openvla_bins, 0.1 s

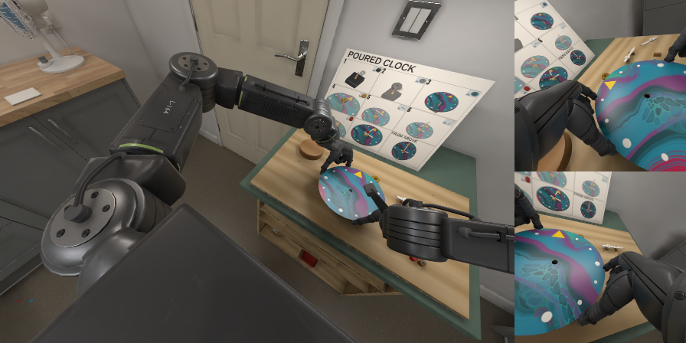R 297 119 448, -16 36 92, 94 -22 25, 56, tips 13 -10 103, 13 81 106, 5 37 62, -8 34 55, -18 33 50. L 251 -5 540, 4 82 57, -94 23 -26, 54, tips 6 8 102, 13 -81 106, 5 -37 63, -8 -33 56, -18 -33 50. Base. Camera 503, 0 -59 -80

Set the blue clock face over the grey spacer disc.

128 129 129 128 128 128 168 127 129 127 128 128 128 128 128 128 128 128 128 128 128 128 128 128 129 128 127 128 126 128 128 128 128 128 128 128 128 128 128 128 128 128 128 128 128 128 128
